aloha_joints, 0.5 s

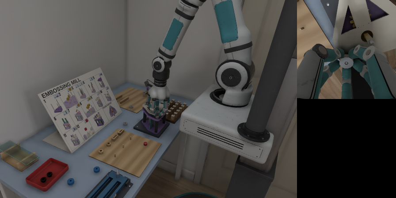R joints 1 16 144 -1 20 162, 374 -4 141, 1 0 -100, -95 -31 0, 24, tips 0 -21 146, 19 -6 147, 11 16 147, -11 16 146, -19 -6 146. Torso joints 721. Base. Camera -65 792 686, 47 -75 -46, -83 -55 5
[0.012, 0.273, 2.508, -0.010, 0.354, 2.819, 0.15, 0.000, -0.021, 0.146, 0.019, -0.006, 0.147, 0.011, 0.016, 0.147, -0.011, 0.016, 0.146, -0.019, -0.006, 0.146, 0.721, 0.000, 0.000, 0.000]

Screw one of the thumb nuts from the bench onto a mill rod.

[0.020, 0.274, 2.504, 0.019, 0.361, 1.852, 0.19, 0.000, -0.024, 0.146, 0.023, -0.008, 0.146, 0.014, 0.019, 0.147, -0.014, 0.019, 0.146, -0.022, -0.007, 0.146, 0.721, 0.000, 0.000, 0.000]
